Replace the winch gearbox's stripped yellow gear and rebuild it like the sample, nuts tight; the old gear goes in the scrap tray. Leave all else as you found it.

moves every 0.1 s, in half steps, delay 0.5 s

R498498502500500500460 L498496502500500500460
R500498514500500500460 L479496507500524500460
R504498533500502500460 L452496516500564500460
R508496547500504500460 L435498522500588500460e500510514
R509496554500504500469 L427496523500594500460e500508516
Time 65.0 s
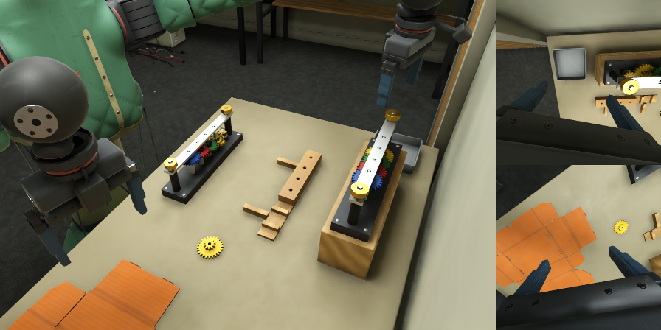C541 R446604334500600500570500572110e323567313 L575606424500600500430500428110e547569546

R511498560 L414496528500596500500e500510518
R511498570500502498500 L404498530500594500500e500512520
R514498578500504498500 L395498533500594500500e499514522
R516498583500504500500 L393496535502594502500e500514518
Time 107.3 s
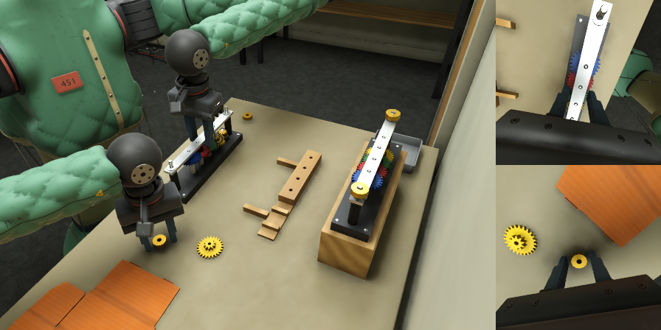C541 R451652365500600500409500458040e338597310 L469633423500600500412500547034e548573520

R498476502 L498480502
R498452504500502500524 L498462502
R495430509500516500500 L500452502
R490420519500530500500e504466500 L502452500
R479416538500536500500e506456503 L519452490
R471422557500536500500 L541456479
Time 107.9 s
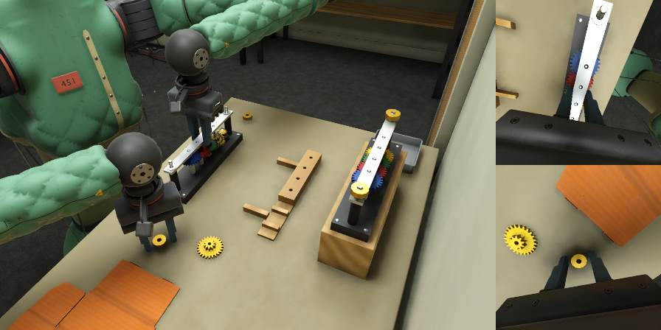C541 R451651365500600500409500458040e338597310 L469633423500600500412500547021e548573520

R470436577500536500500 L565472466e501502508
R475452592500536500500 L582492458500498500500e503512506
R491468604502538500500 L593506451e506524501
R513482606502538500500 L593516451e505524495
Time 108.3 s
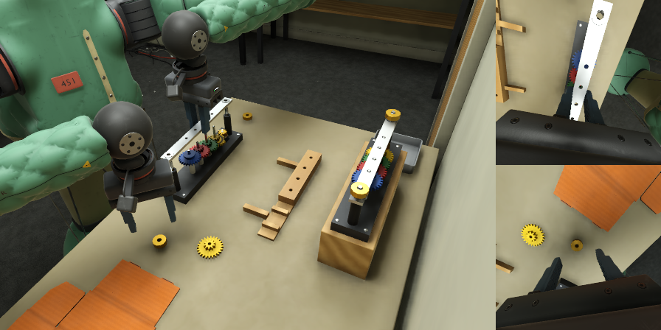C541 R449636367500600500404500472064e338591310 L469623423500600500412500547021e547569521

R538492599500538502500 L586532454
R557496592500538500500 L578548457
R571506577502536500500e611490528 L560568467
R573520559502536500500e599498528 L541582477
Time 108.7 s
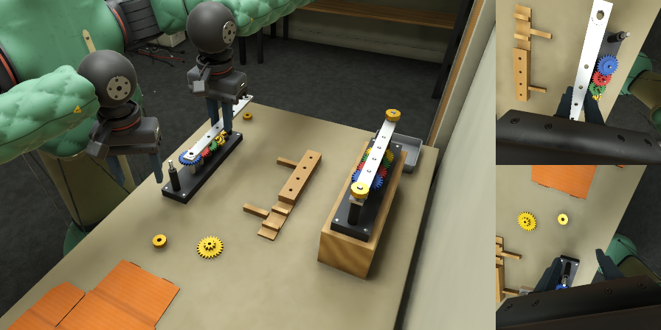C541 R444623385501600499400501500064e341581311 L485619415499600501412499547021e547568524

R550538536500530500500e566514518 L520584488
R522554517500520498500e530532504 L505574495
R503554504500510498500 L496554498
R498538500 L496536500
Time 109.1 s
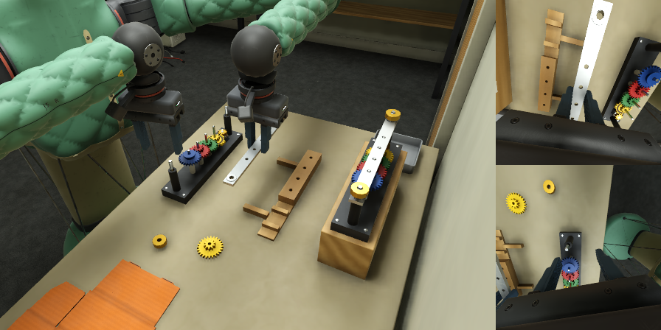C541 R453622405500600499404500529064e363575315 L503628405499600501411499547021e548574523

R498520500 L498518500
hold
hold
hold
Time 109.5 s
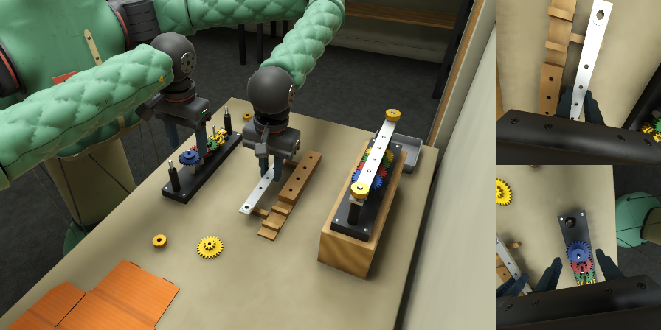C541 R463632412500600500412500547064e378576320 L508646403500600500412500547021e549583521

hold
hold
R496498500 L496496500
R494498497 L494496497
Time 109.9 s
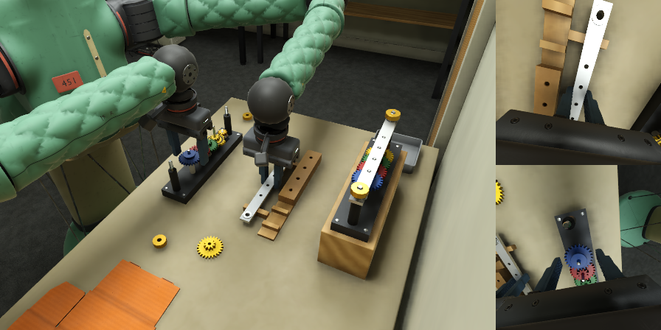C541 R463636412500600500412500547064e379579320 L508649403500600500412500547021e550585521

hold
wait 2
R498496502500500500460 L498496500500500500513
R498496502500500500460
R498498500500500498460
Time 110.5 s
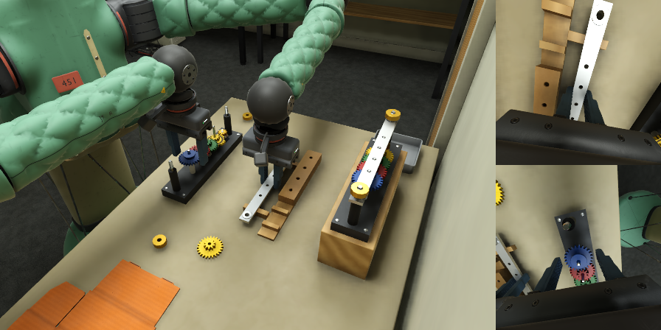C541 R462636412500600500412500547064e378579319 L508649403500600500412500547021e550585521

R498498500500500498490
R496492500500500500490 L496490501
R498476500500500500490 L496472501
R498460502 L496450501500500500530e497478494
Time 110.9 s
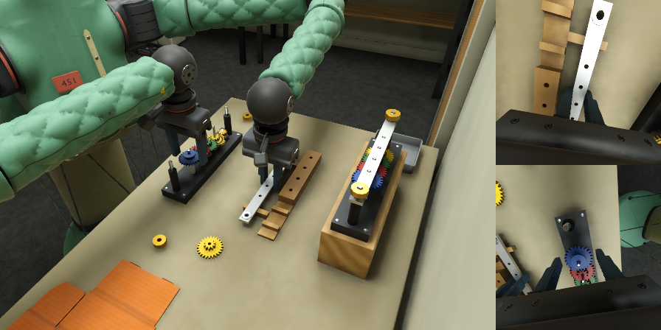C541 R462636412500600500412500547060e378579319 L508649402500600500412500547031e550585521

R496454501 L494434501
R486454500 L483422506
R464454496 L466420514
R441464489e449486486 L449426520e495468495
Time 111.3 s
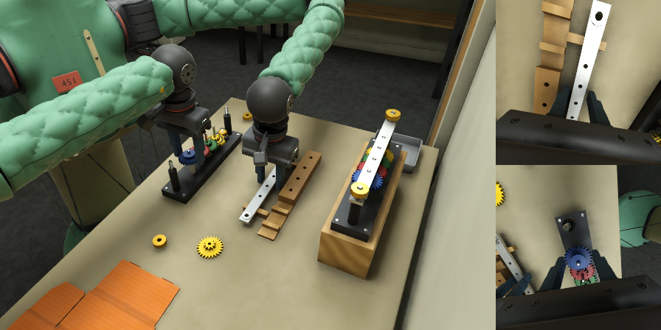C541 R462635412500600500412500547051e378579319 L507648403500600500412500547034e550585521

R420480476e424498478 L430442528e495470493
R416496459e407514472 L417458534e495478491
R425510436e395528473 L409476537e496486487
R445522421e396538477 L407488539e498490484
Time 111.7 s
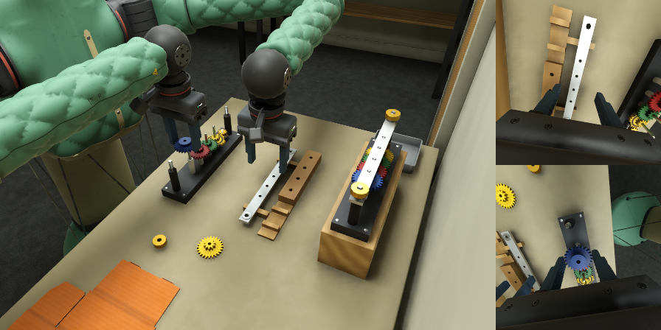C541 R461626412500600500412500547051e377575320 L505634404500600500412500547064e549579521

R472538416e416546481 L409496539e497492479
R491554422e441548489 L417506536500502500500
R502568436e459550491 L432528530
R506574454e475548493 L453546520
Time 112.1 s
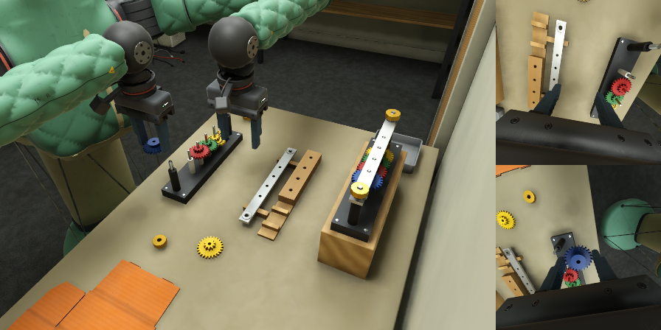C541 R444623405501600500412501547051e361573315 L489622410500600500412500547064e548571521

R505574474 L478556511
R503564490 L495552505
R500548500 L500544504
R498528504 L498528502
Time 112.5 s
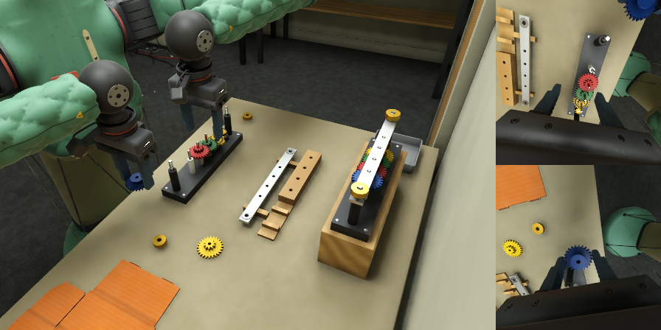C541 R439633387500600501412500547051e341581311 L470623418501600500412501547064e547568518

R498510504 L498512502
R500500502
hold
hold
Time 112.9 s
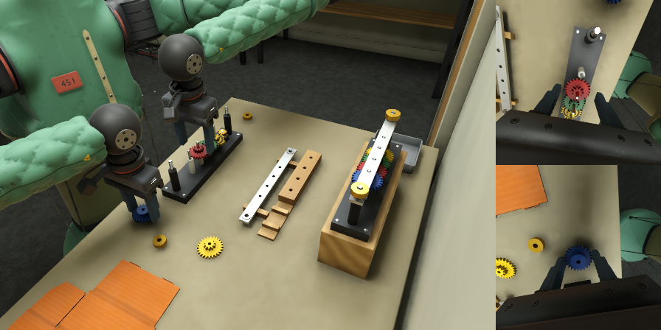C541 R440650381500600500412500547051e337592310 L466636419500600500412500548064e548574514

hold
hold
L502498502
hold
hold
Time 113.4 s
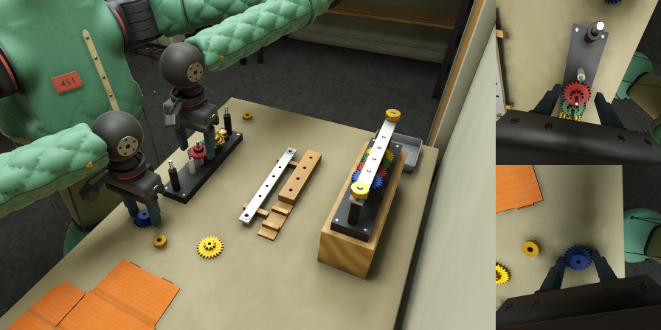C541 R440651382500600500412500547051e337593310 L466638419500600500412500548064e548575514

L500496504
hold
R500500502500500500514 L500498502500500500460
L500498500500500500460
L500498502500500500460
L498496502500500500460
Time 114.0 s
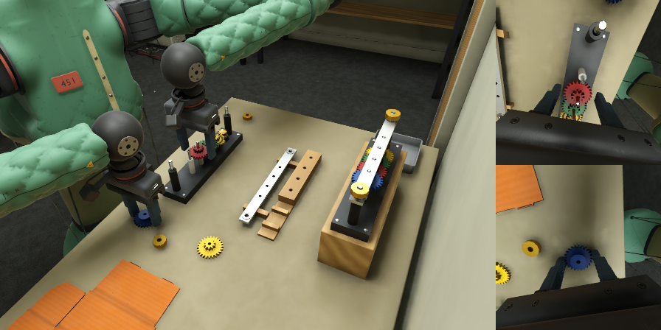C541 R440651382500600500412500547051e337593310 L466638419500600500412500547064e548576514

R500494502 L498496502500500500490
R498480502 L500484502500500500490
R498460502 L500466502500500500490
R501440506e506474501 L498456502
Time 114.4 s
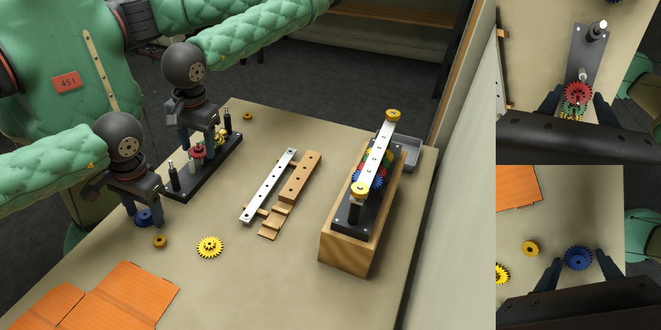C541 R440652382500600500412500547065e337593310 L467638419500600500412500548051e548576515

R505426509e514462504 L500454504
R513416522 L505450507
R524414537 L516450514e499484524
R536428555 L540462531e505492557
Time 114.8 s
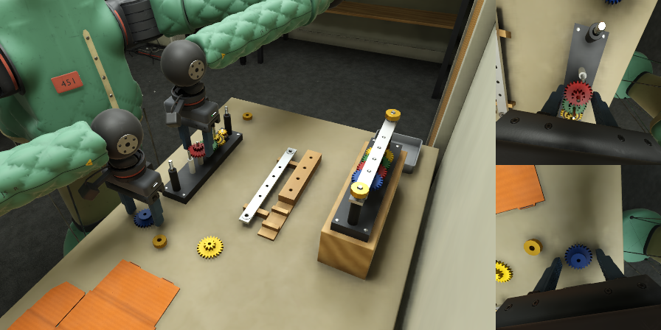C541 R440649381500600500412500547065e337592310 L467636419500600500412500547051e548575515

R547444572 L565478548e509510588
R554464583 L579490558e509524604
R556478586 L583496563e505528607
R554490585 L583504563e499530605
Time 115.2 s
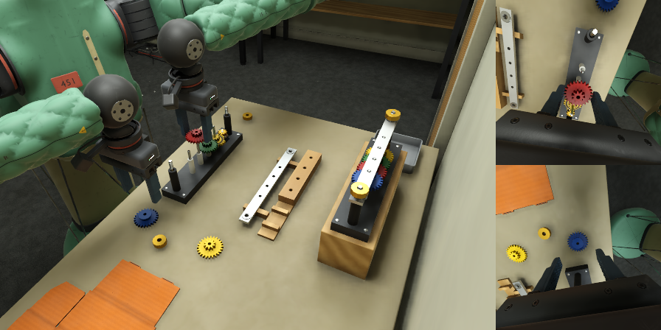C541 R443631386500600500412500547065e343581311 L468625421500600500412500548051e547569518

R556496584 L581510560e495532602
R554498583 L578524556
R552502583 L572542551
R542522566 L557562543
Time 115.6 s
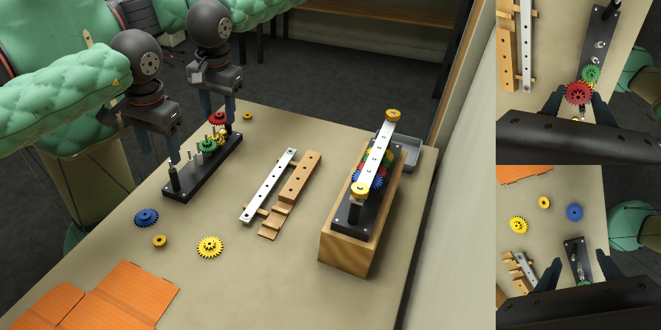C541 R453623400500600500412500547065e358575314 L482622431500600500412500548051e548571534

R525546539e552526521 L540578531
R508558517e527534507 L522580517
R499560506e514540500 L507572505
R498550500e508534499 L500556502
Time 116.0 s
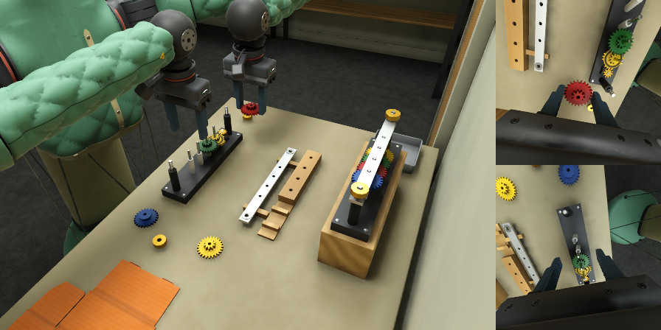C541 R465622419500600500412500547065e382571322 L500626444500600500412500548051e547577558

R498538500 L498540502
R498522502 L500518502
L498504500
hold
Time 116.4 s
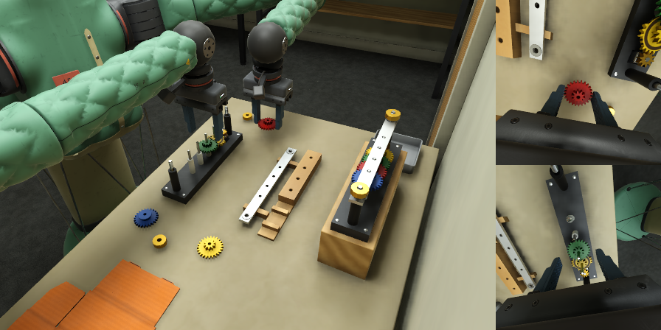C541 R471633427500600500412500547065e394575327 L508644450500600500412500548051e545586569

hold
hold
hold
hold
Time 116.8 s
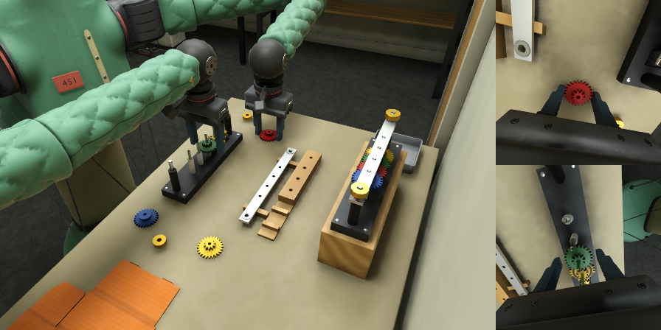C541 R471640427500600500412500547065e395580327 L509651450500600500412500547051e545590570

L496496498
hold
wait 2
R498496500500500500460 L498498502500500500514
R498498500500500500460
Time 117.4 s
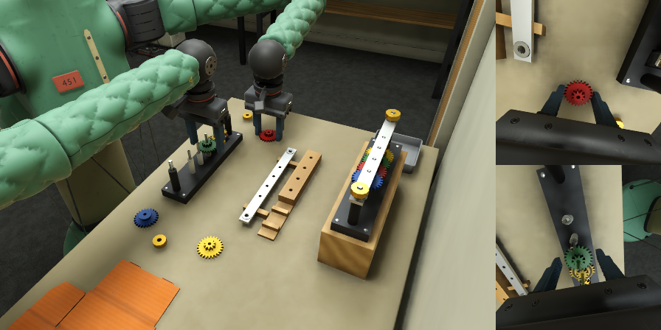C541 R471640427500600500412500547065e395580327 L508651450500600500412500548051e545590570

R498498500500500500460
R496498500500500500490
R496492500500500500490 L498488500
R498476500500500500490 L496466500e500484496
R498460502 L494444499
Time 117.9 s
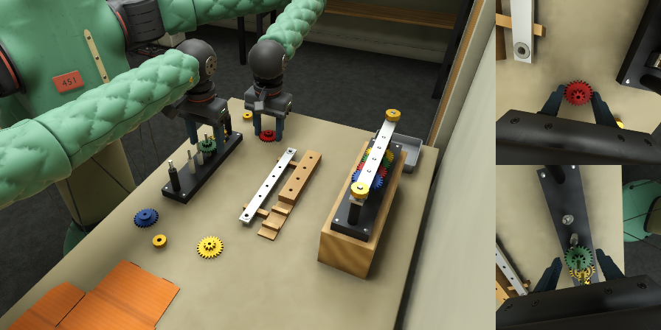C541 R471640427500600500412500547056e395580327 L508651450500600500412500548051e545590570

R496454501 L492424501
R498454500 L483414504
R498452498500494500500 L465404506
R501452488500486500500 L445408505e501460478
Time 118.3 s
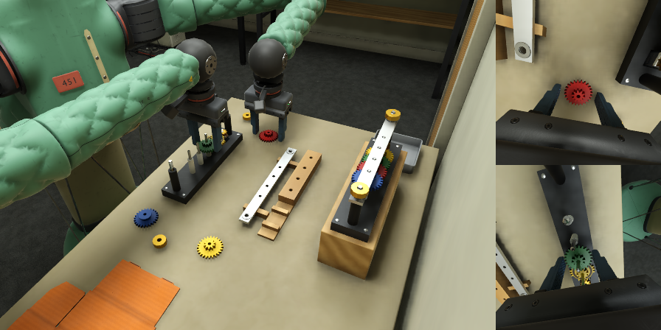C541 R471639427500600500412500547051e395579327 L508650450500600500412500548065e545590570

R510458465500480500500 L425422501500500500500e504458468
R520472440500476500500 L411442487e507462440
R526492419500474500500 L405462466e513464415
R529514409500474498500 L408486448e513472393
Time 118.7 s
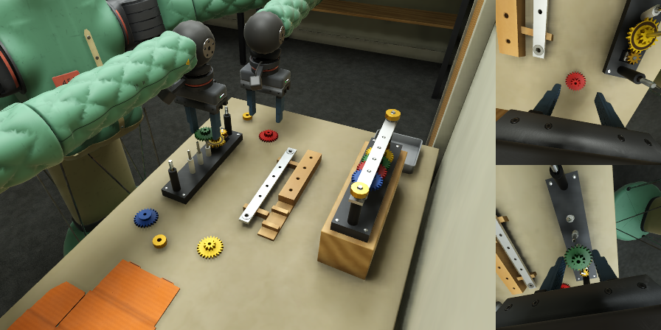C541 R471630427500600500411500547051e394575327 L506633451500600500412500547065e545584570

R531534411500474498500 L424516434e512488385
R525554427498474500500 L447542439e510508402
R519574444498472500500 L469560460e508524435
R512582465498474498500 L486570484e508536469
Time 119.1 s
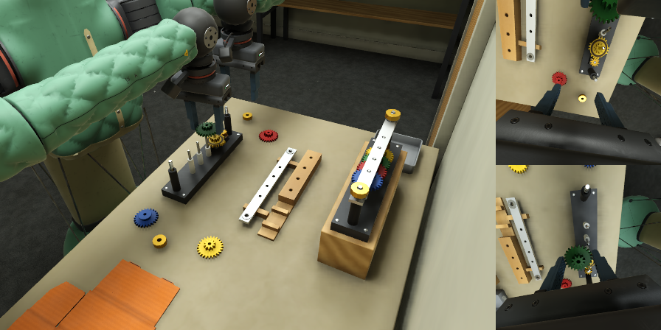C541 R474622418500600500405500532051e390573326 L489618449500600500412501547065e545575562

R506576485498478498500 L494570497
R499562496500484500500 L496560501
R496546500e500528498 L496548501
R496530500 L496532500
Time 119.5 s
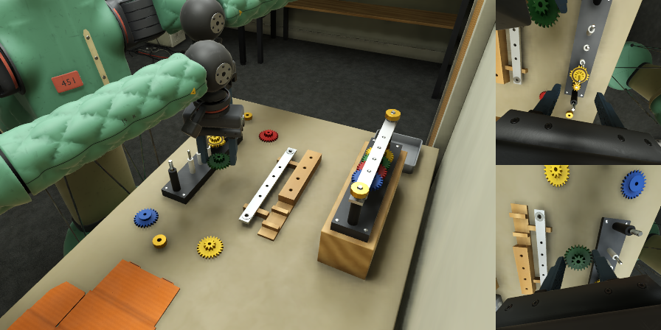C541 R481632400499600500401499512051e384580321 L475624436500600500412500547065e548570540

R498512500 L498514500
hold
hold
hold
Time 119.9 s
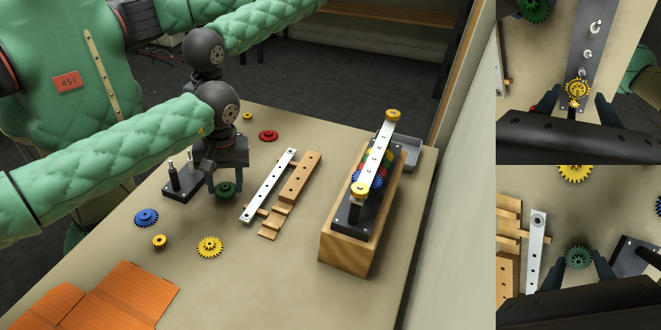C541 R482648396499600500400499497051e383590320 L475639435500600500412500547065e549577535

hold
hold
R498498502
hold
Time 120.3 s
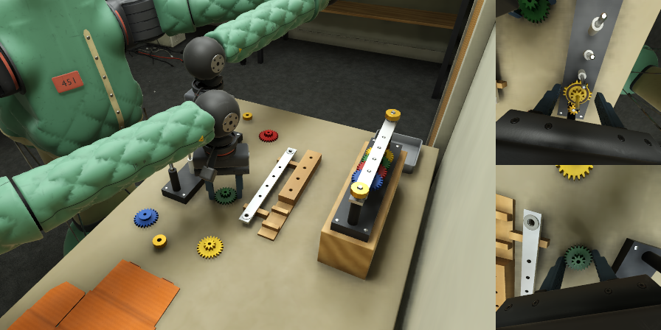C541 R482651396500600500400500497051e382592320 L475642435500600500412500548065e550580535

hold
R498498502500500498514 L498498500500500500460
L496498500500500500460
L496498500500500500460
L498496500500500500460
L498496500500500500490
R498492500 L496482500500500500490
R498484500 L496464500500500500490
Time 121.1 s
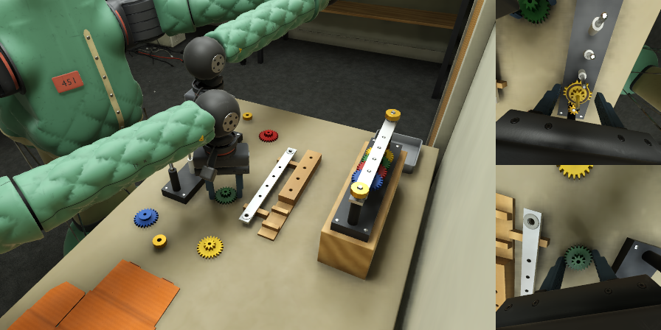C541 R482651396500600500400500497052e382592320 L475642435500600500412500547065e550580535

R498478500 L498454502
R498476500 L498450502e496476501
R498474500 L498452500
R498472500500504500500 L498450498
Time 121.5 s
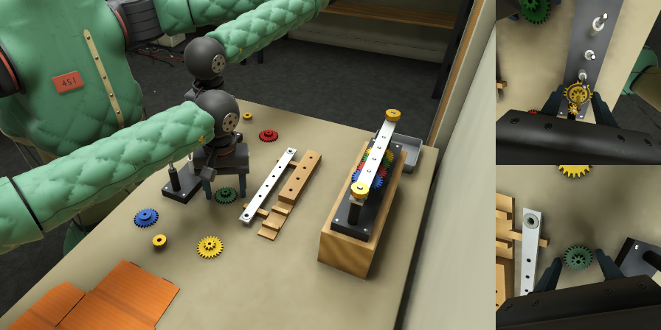C541 R482651397500600500400500497065e382592320 L475642435500600500412500547051e550580535

R496470498500508500500 L516452498
R495468493500510500500 L539452497
R496466487500512500500 L567466494
R495468479500512500500 L590486493e499514542
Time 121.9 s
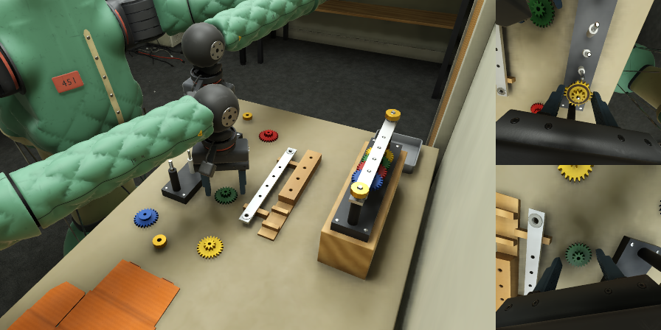C541 R482647396500600500400500497065e382589320 L475632435500600500412500547051e549574536

R492472471500512500500 L604496493e499518544
R488480464500512500500 L606498491e500520536
R489486458500512500500 L608498491e500520530
R489492456500512500500 L608498491e499516522
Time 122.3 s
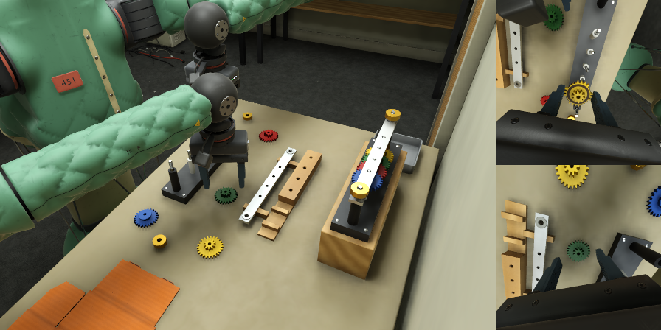C541 R482642396500600500400500503065e382587320 L479623434499600500412499548051e548572539

R489496458500512500500 L606498493
R489496458500512500500 L608496491
R489496458500512500500 L608496491
R489498458498512500500e479500493 L606498491
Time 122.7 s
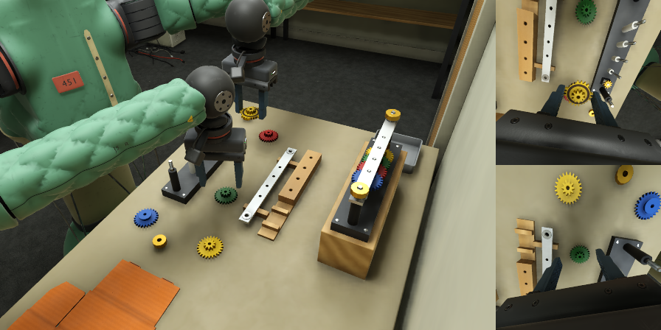C541 R481636390500600500401500512065e377585318 L501622433499600500412499548051e548575549

R489498458498512500500 L608498491
R489496458500512500500 L608496491e503506488
R491500463500512500500 L606496491e502500480
R492502467500512500500 L604496489
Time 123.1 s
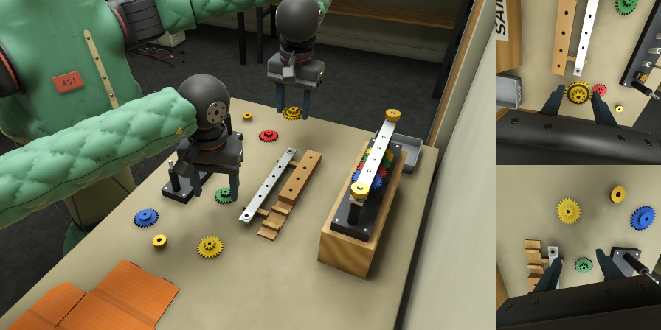C541 R479636380500600501402500521065e371585316 L525622431499600500412499548051e547578555

R492506471500512500500 L606504489
R493508475500512498500 L602514490
R494514483500512500500 L588534493
R495516489500512500500 L565554494e508522469
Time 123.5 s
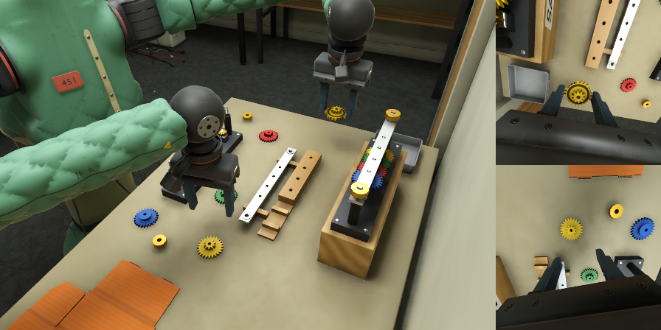C541 R478636371500600500404500530065e365584314 L549622430499600500412499547051e547579556

R497516494500512500500 L539558495e505518478
R494514497500512500500 L514552498
R494510499 L500532498
L496508498
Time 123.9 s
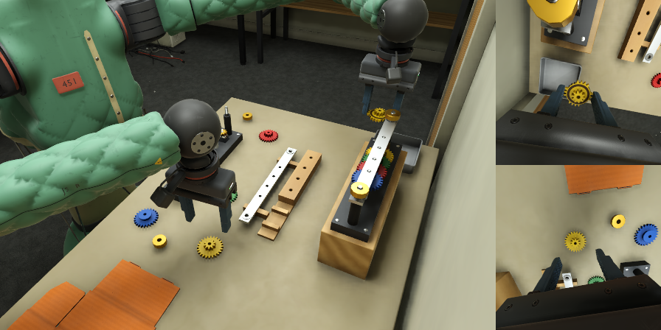C541 R477638364500600500408500538065e361586313 L573624428498600500412499548051e548581552

L496498500
hold
L498498500
R499504496500502500500 L498510498
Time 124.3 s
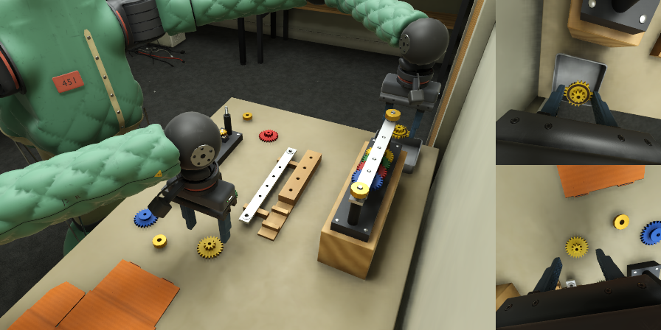C541 R476642363500600500412500547065e360588313 L583636428499600500412499547051e549584550

R497514492500504500500 L499524494500500498500
R497526494 L499536494
R498534498 L498544498
R498532500e510518501 L496540501
R498522500e508512501 L496528501
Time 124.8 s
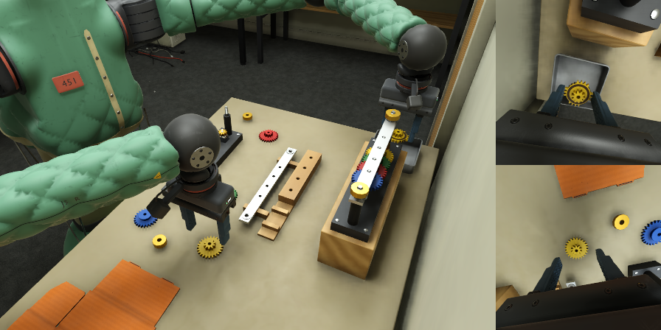C541 R476642363500600500412500547065e360588313 L583638428499600500412500547051e549585550

R498510500 L498512500
L498502500
R498498502
hold
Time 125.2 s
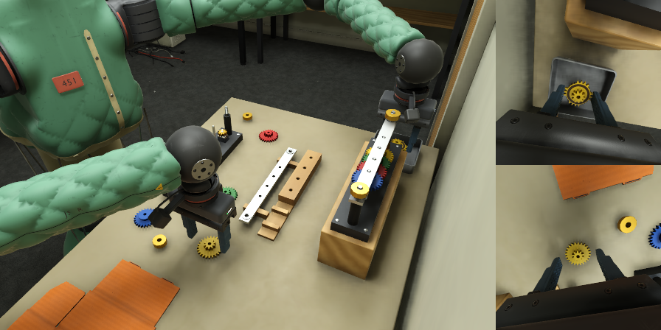C541 R476648362500600500413499549065e360591313 L584646427500600500412500547051e549588549

R498498500500500498460 L498498500500500500510
R498498500500500498460 L498498500500500500507
R496498500500500500460
R498496500500500500460
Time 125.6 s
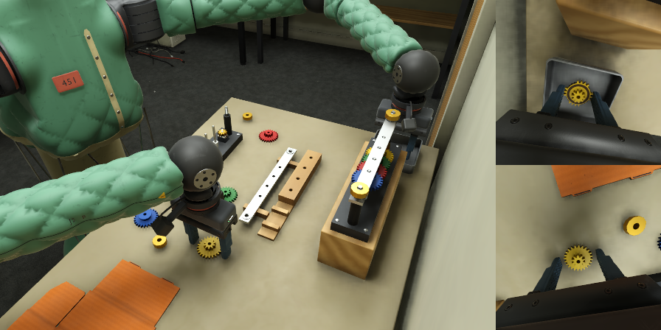C541 R476651362500600500413500549065e360592313 L583650427500600500412500547051e549590549

R498496500500500500490
R498496502500500500490
R498496502500500500490
R498480500 L498480502
R498458500 L496460501500500500507
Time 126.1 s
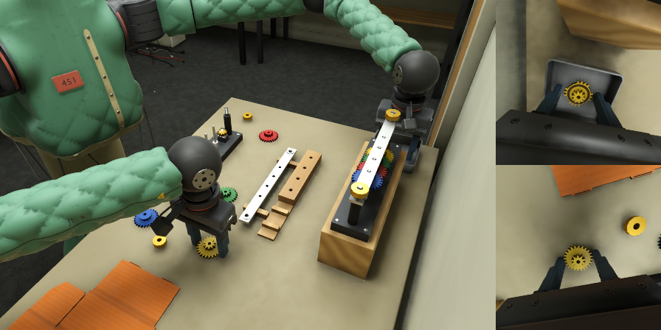C541 R476651361500600500413500549051e359592313 L584650427500600500412500547058e549590549

R496436503 L494440501e499480488
R497422512e513464506 L490432503
R496414530 L465440510
R498414548 L433460520
